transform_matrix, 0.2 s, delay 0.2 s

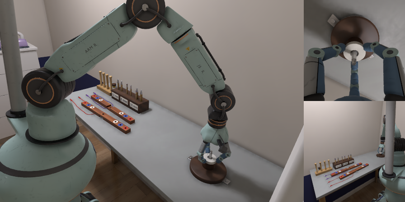R 358 -398 65, 4 0 -100, -25 97 -1, 43, tips 0 -30 146, 26 14 146, -25 15 146. Base. Camera -211 -629 575, 65 62 -44, 70 -71 3
matrix: -0.967 -0.252 0.037 0.358 -0.253 0.968 -0.002 -0.398 -0.035 -0.011 -0.999 0.065; gripper: 0.043; thumb: 0.000 -0.030 0.146; index: 0.026 0.014 0.146; middle: -0.025 0.015 0.146
base: 0.000 0.000 0.000

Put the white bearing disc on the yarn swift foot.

matrix: -0.967 -0.252 0.037 0.358 -0.253 0.968 -0.001 -0.398 -0.035 -0.011 -0.999 0.065; gripper: 0.051; thumb: 0.000 -0.034 0.146; index: 0.030 0.016 0.146; middle: -0.029 0.017 0.146
